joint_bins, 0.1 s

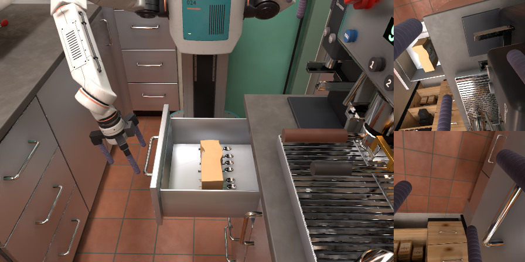R joints 122 31 30 83 -21 -62 -25, 681 -239 83, -1 21 -98, -87 49 11, 116. L joints 151 41 58 86 2 -134 88, 537 252 504, 0 0 -100, 0 100 0, 116. Torso joints 602. Camera 1295 -16 749, -75 -1 -67, -2 100 0

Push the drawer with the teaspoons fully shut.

127 128 128 128 128 129 128 255 128 128 128 128 128 128 128 255 128
